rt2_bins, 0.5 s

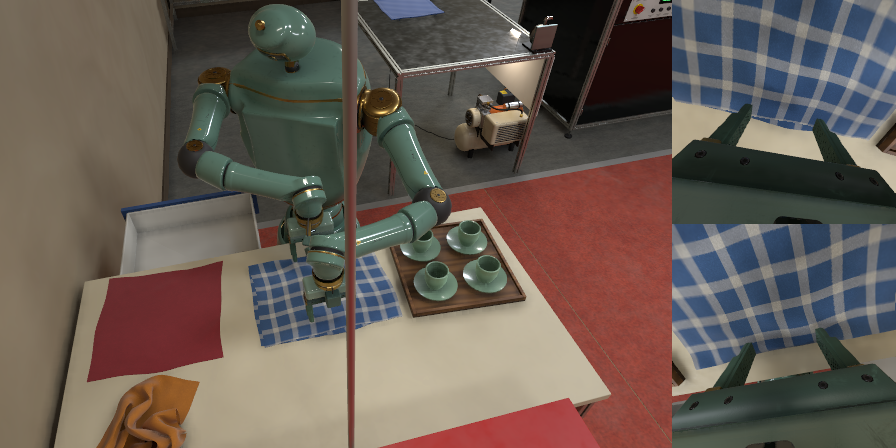R 399 137 849, 0 0 -100, 51 -86 0, 85. L 563 242 847, -2 0 -100, -54 84 1, 85. Base. Camera 1189 478 1774, -68 -24 -69, -30 95 -2

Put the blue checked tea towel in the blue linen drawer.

0 129 128 108 130 128 128 59 128 127 109 128 128 126 57 128 128 128
